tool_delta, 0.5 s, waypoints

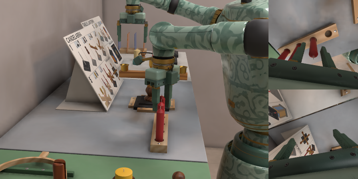R -6 231 1546, 0 100 0, 98 0 -20, 110. L 90 347 971, 1 100 0, 69 -1 72, 44. Base. Camera 432, 0 29 96, 100 -1 0

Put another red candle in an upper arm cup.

R500500500 L500500499500500500456 B500500500
